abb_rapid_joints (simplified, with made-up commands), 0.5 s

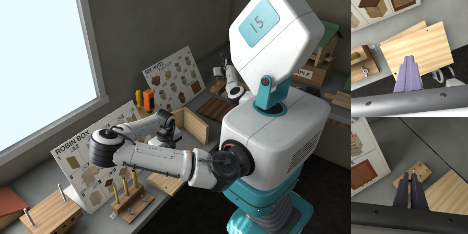R joints 66 -3 66 56 133 50 -16, 706 -551 111, 58 -40 -71, -57 -82 0, 6. L joints 111 46 -119 126 -92 63 76, 386 154 121, 12 -11 -99, -5 -99 10, 0. Torso joints 378. Base. Camera -256 675 985, 59 -53 -61, -67 -74 -1
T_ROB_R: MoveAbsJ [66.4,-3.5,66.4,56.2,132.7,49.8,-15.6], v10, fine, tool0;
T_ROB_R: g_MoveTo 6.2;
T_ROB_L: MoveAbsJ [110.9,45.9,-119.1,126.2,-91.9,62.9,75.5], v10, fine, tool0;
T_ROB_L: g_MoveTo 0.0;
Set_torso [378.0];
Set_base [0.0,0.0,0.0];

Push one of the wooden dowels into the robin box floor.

T_ROB_R: MoveAbsJ [69.0,-4.2,65.3,58.6,131.4,53.6,-16.2], v80, fine, tool0;
T_ROB_R: g_MoveTo 0.0;
T_ROB_L: g_MoveTo 0.4;
Set_base [-0.2,0.0,0.0];
